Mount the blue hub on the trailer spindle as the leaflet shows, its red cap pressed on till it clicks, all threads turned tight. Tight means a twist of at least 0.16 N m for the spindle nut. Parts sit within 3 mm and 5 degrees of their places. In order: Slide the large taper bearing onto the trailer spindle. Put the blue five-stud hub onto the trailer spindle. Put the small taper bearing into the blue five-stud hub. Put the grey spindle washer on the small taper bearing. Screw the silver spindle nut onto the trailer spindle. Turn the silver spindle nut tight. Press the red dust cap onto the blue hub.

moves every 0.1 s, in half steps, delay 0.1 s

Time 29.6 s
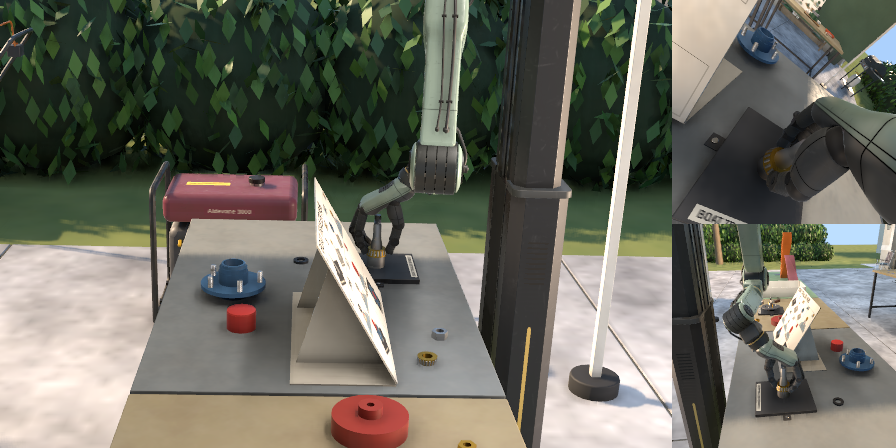C518 R531687771500600503400500506038t520527649i528586650m505583649r484578645e551616688

R500478500r500501500
R500458500i500501500m500501500r500502500
R500434500t500497500i500502500m500503500r500506500
R498414500t499494500i500505500m500507500r500512500
R490404503t499491500i500508500m500509500r500512500
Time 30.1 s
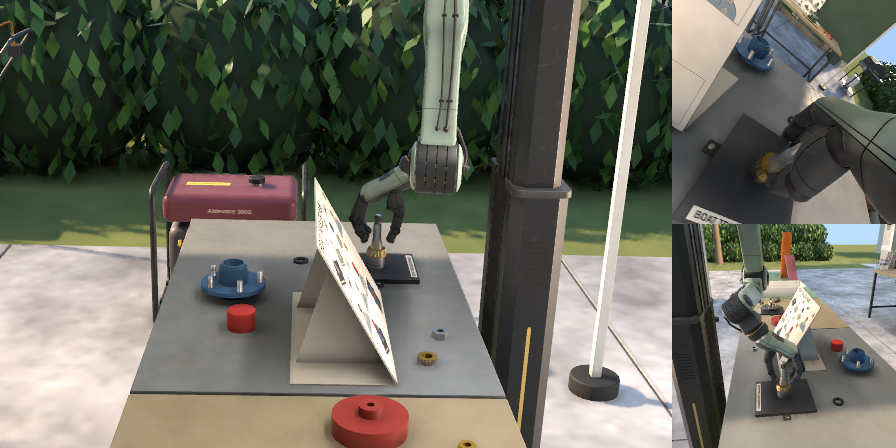C518 R531675771500600503400500506042t520526649i528588650m505586650r484582645e551616687

R480408506t499500500i499500500m500501500r500504500
R465430509498502500500t500499500i500501500m500501500r500503500
R451452510t500497500i500503500m500503500r500505500
R443460511498502502500t500492500i500508500m500508500r500509500
R439464513498502502500t500490500i500510500m500510500r500510500
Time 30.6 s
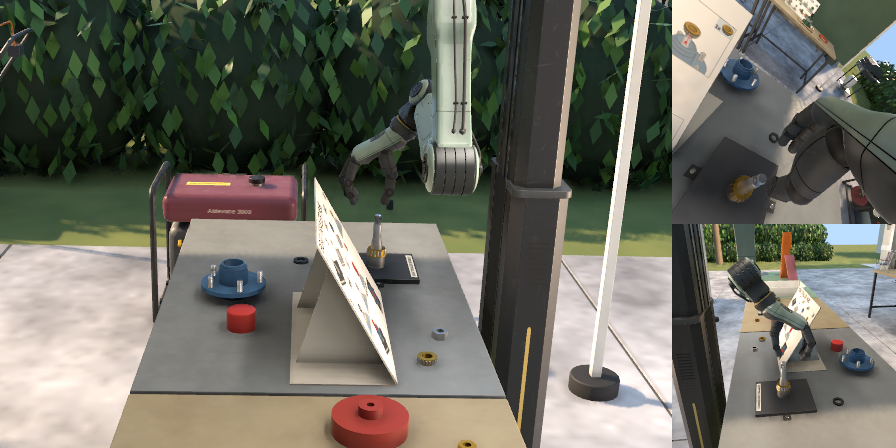C518 R522656773501600502400501508055t519519649i527594650m505593650r484594646e563618692

R437468514498502502500t500489500i500511500m500511500r500510500
R435470512496504500500t500489500i500511500m500511500r500511500
R434474506494506501500t500489500i500511500m500511500r500511500
R432476500494508499500t500489500i500510500m500511500r500511500
R431480492492510497500t500489500i500510500m500511500r500510500
